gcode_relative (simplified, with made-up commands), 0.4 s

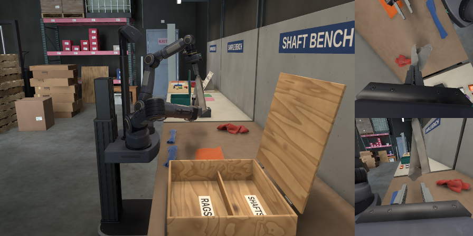R 399 -27 1010, 9 98 -15, 100 -9 -1, 36. L 434 162 1232, 22 -5 -97, -74 64 -20, 2. Base. Camera 287 -1751 1374, 1 97 -23, 100 -1 -1

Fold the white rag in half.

T1 G91 G1 X-0.1 Y2.7 Z0.0
T2 G91 G1 X-1.0 Y0.1 Z-0.4 A3.3 B-1.8 C-7.9 S1.6
